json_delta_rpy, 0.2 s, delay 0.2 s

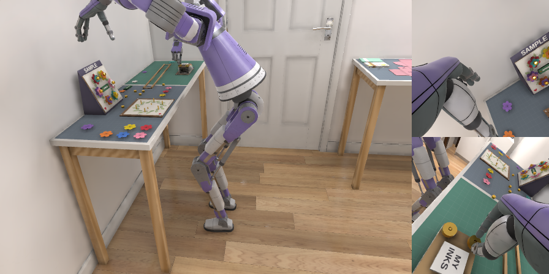R 319 -485 876, 1 0 -100, 5 100 0, 3, tips 14 33 124, 16 60 125, 7 43 74, -10 40 66. L 398 325 1180, 0 0 -100, -100 0 0, 96, tips 15 12 123, 21 -106 124, 4 -106 125, -13 -107 122. Base. Camera -210 1368 1346, 17 -86 -48, -98 -17 -5

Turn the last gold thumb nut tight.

{"right": {"position": {"x": 0.5, "y": -1.4, "z": -0.3}, "rotation": {"roll": 0.1, "pitch": 0.4, "yaw": -22.6}}}
